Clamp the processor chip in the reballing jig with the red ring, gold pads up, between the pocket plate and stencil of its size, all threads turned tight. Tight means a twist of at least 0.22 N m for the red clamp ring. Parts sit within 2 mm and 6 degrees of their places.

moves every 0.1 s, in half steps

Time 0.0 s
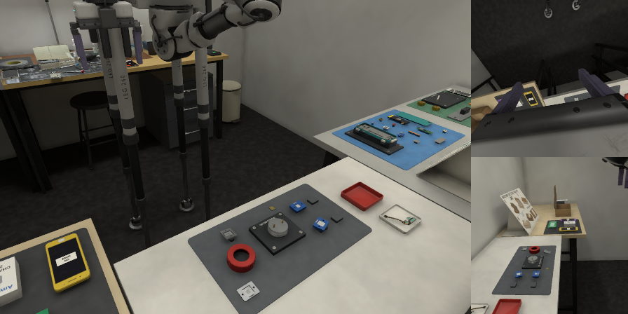C533 R429549421499600500584501554110e515511443

R500500500500500500460
R508504497500498500460
R519508493500492500460
R538518484500482500500
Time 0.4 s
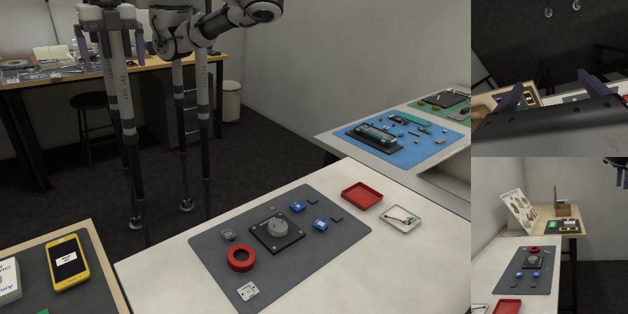C533 R432550420499600500582501557100e516512444

R560532475500472500460
R583542468500464500460
R598548463500458500460
R604552460500454500470
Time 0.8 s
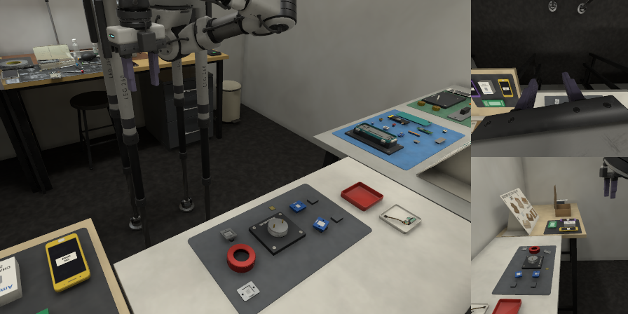C533 R450560412499600500562501578043e526519455

R605552458499454497500
R605552458499454497500
R605552458500452500500
R607554459500452500500
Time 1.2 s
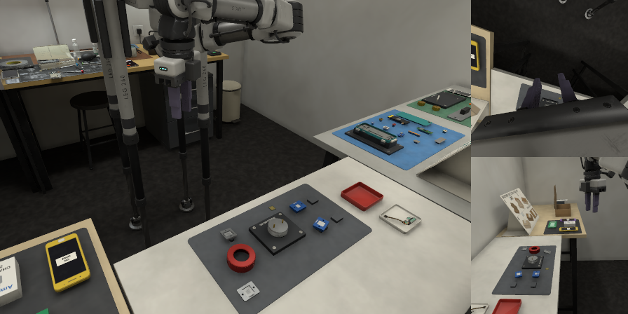C533 R473572403499600500531500595034e534527467

R607554459499454497500
R605552458499454497500
R605552458499452497500
R606552456499452497500
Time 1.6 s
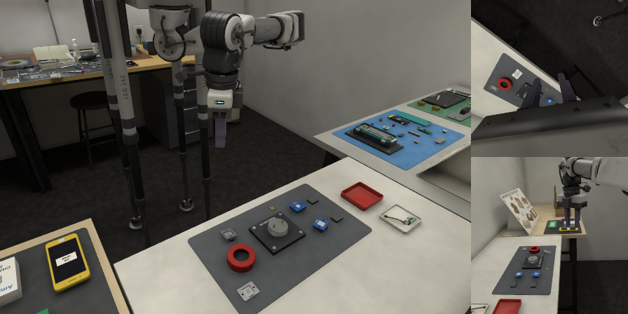C533 R496583393500600500496500600034e537532473

R606552456498454499500
R605552458498454499500
R607552459499452497500
R605552458499452497500
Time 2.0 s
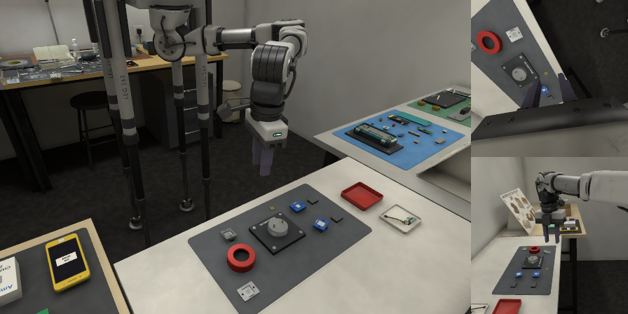C533 R519595384500600500461500592034e538538473

R603552457498454499500
R604552455498454499500
R604552455499454497500
R595550460499456497500
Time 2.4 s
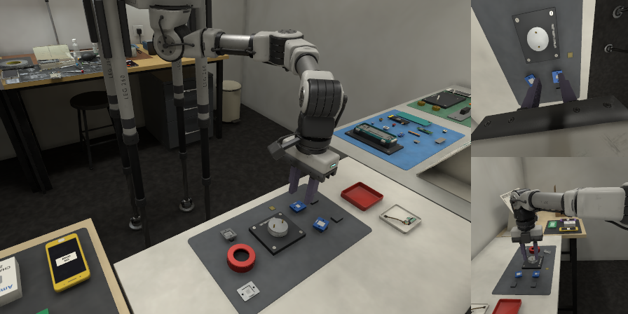C533 R541607374499600501432499573034e536544466

R580548464499462497500
R556540473498472499500
R529532485498484499500
R512520492499492497500
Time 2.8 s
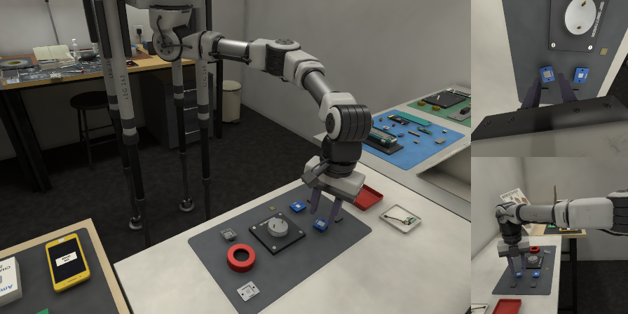C533 R552615370499600500420499560034e533549458

hold
hold
hold
hold
R499502493
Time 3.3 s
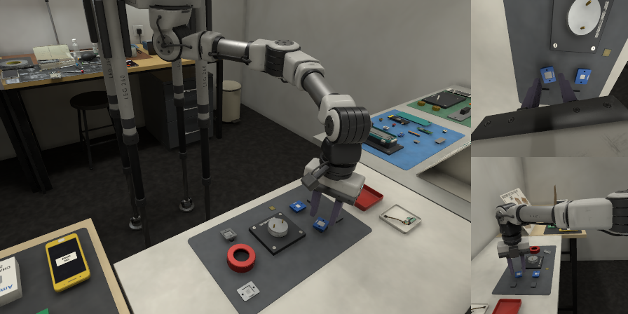C533 R552616370500600500419500559034e533550458

R496506489500498500500
R497510492
R499512497
R500512500
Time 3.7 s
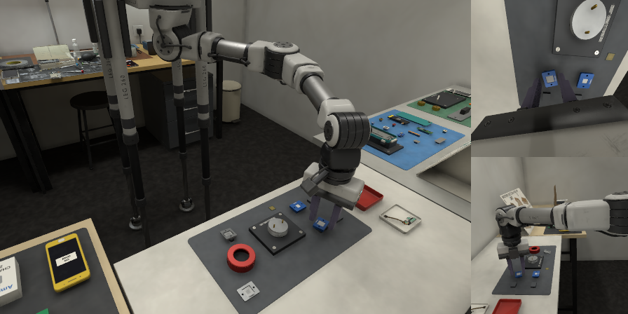C533 R552618368500600500419500558034e532551456

R500512500
R500508500
R498506499
hold
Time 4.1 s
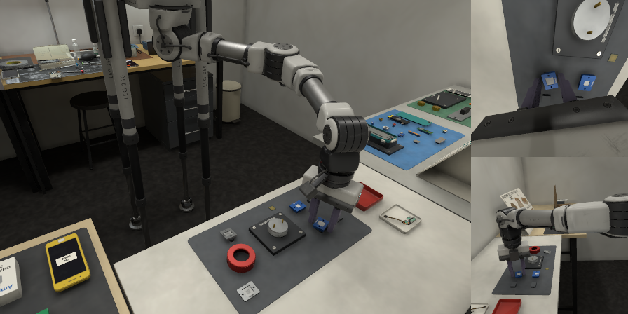C533 R552620368500600500419500558034e532552456

R500500500500500500486
R500500500
hold
hold
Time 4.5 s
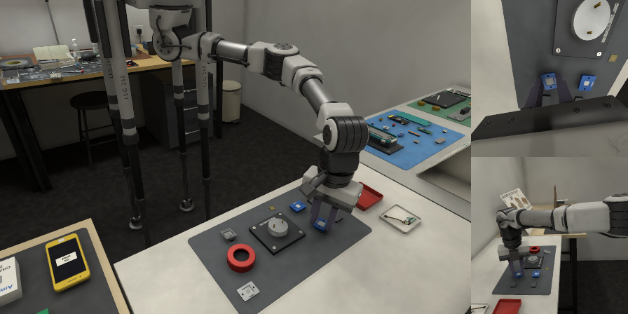C533 R552620368500600500419500558026e532552456

hold
hold
R500500500500500500492
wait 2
R500490500
R496476498500502500500
R484458497500510500500
R467446491500518500500
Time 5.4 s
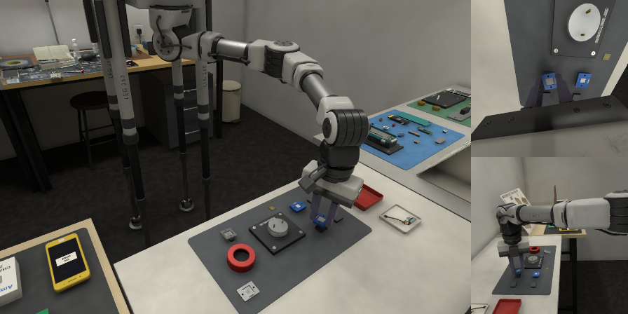C533 R550615368500600500421500561026e533549457

R437458484500526500500
R413478478499530502500
R411496477501528503500
R426502479502522501500
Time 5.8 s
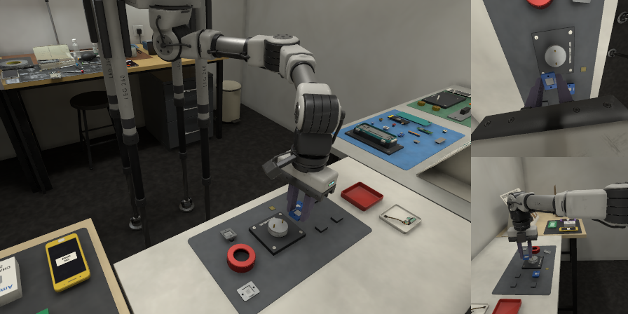C533 R534609364500600500435500576026e532546455

R449508487500516500500
R470510493500510500500
hold
R496502498
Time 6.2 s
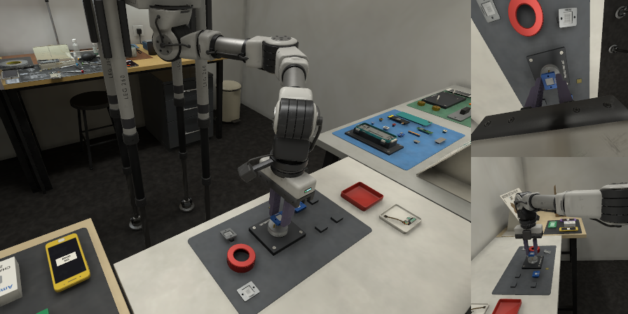C533 R526610362500600500441500581026e531546453

hold
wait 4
R500504500
R499508502500498500500
R499510502
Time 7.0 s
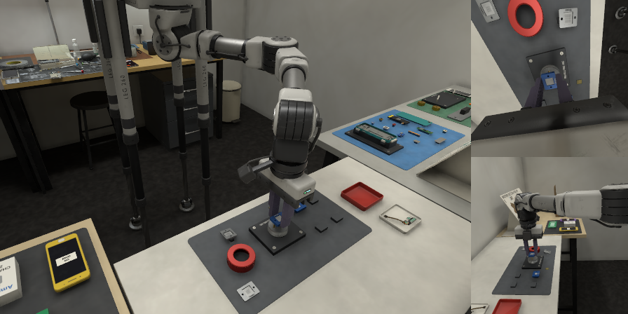C533 R526611362500600500441500581026e531546453

R499510502
R500510500
R500510500
R500508500
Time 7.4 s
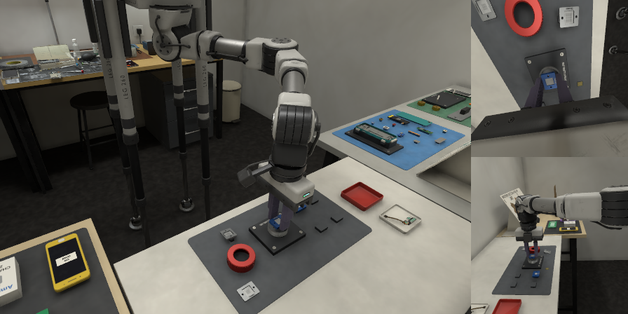C533 R526613363500600500440500580026e531547453

R500508500
R500508500
R500506500
hold
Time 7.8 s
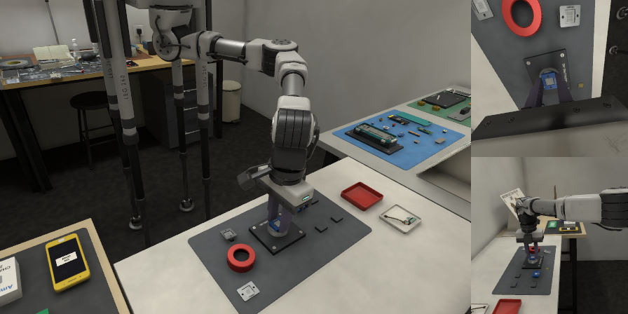C533 R526615363500600500440500580026e531548453

hold
R500500500500500500510
R500500500500500500506
hold
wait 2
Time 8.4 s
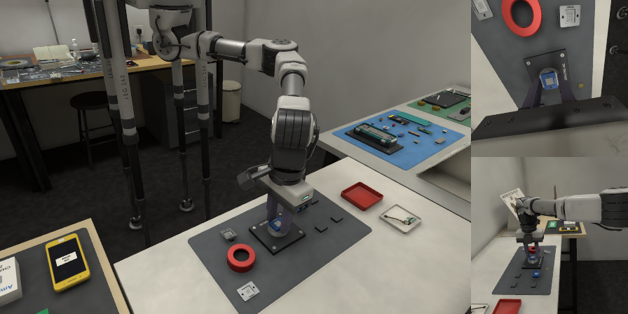C533 R526615363500600500440500580032e531548453

hold
R502496501500498500500
R500488504500494500500
R502480514500474500500
R505480533498442499500
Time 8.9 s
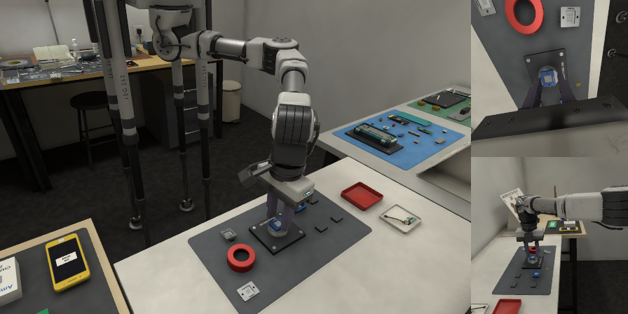C533 R526612364500600500433500575032e531547454

R505486546498418499500
R507494552498408499500
R507500552500408500500e518500548
R506506553500408500500e516504547
